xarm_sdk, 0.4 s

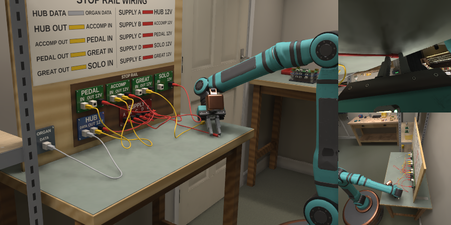R 481 -160 876, -17 75 -64, -98 -21 1, 23. Base. Camera 577 1347 1374, 6 -96 -27, -100 -6 1
arm.set_servo_cartesian([480.8, -159.6, 876.0, 179.4, 50.3, -78.3])
arm.set_gripper_position(177)
base.move(0.0, 0.0, 0.0)

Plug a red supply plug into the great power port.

arm.set_servo_cartesian([480.9, -159.7, 878.5, 179.4, 50.3, -78.3])
arm.set_gripper_position(0)
base.move(-0.1, 0.0, 0.0)
